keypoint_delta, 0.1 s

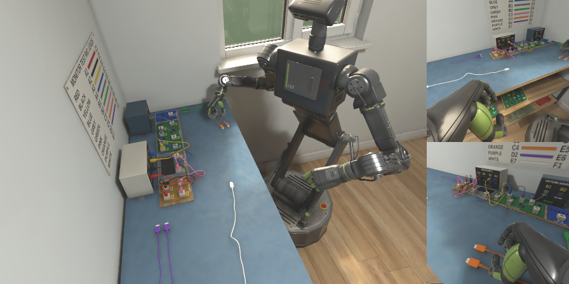R -44 866 1229, 23 85 -48, -91 1 -41, 12, tips 17 28 106, 18 66 107, 6 44 74, -10 40 66, -22 39 60. L 313 761 651, -7 86 50, 99 0 13, 15, tips 17 -26 107, 17 -68 108, 7 -44 74, -10 -40 66, -21 -39 60. Base. Camera 898, -6 65 76, 100 9 0

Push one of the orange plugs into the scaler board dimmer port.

R501508490504501502495501499t500500500i500500500m500500500r500500500l500500500 L500500500505500501496500499t500500500i500500500m500500499r500500500l500500500 B500500500
